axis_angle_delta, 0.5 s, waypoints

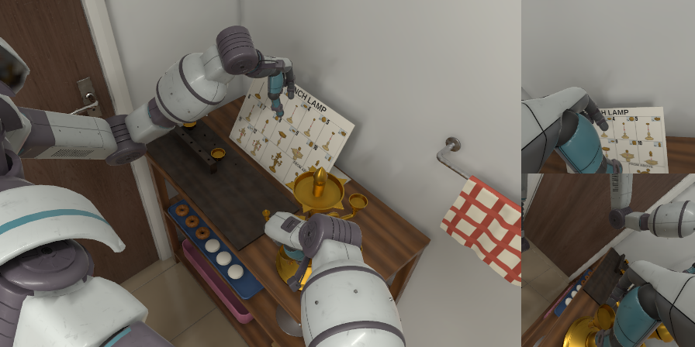R 486 -222 234, 25 5 -97, -3 100 5, 29, tips 21 24 153, 22 90 155, 9 55 79. L 743 74 353, 13 -23 -96, -90 -43 -2, 36, tips 21 -19 153, 22 -97 155, 9 -54 92. Base. Camera 61 -608 1117, 44 51 -74, 76 -65 0

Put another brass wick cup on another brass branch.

right position: -0.3 -0.2 1.8; gripper: 3.4; thumb: 0.0 -0.3 0.0; index: -0.1 0.5 0.0; middle: 0.0 -0.1 1.3
left position: -2.8 7.0 -9.5; rotation: 0.00 -0.01 1.00 19.8; gripper: 3.8; thumb: 0.0 0.0 0.0; index: 0.0 -0.1 0.0; middle: 0.0 0.0 -0.1
base: 0.0 0.0 0.0
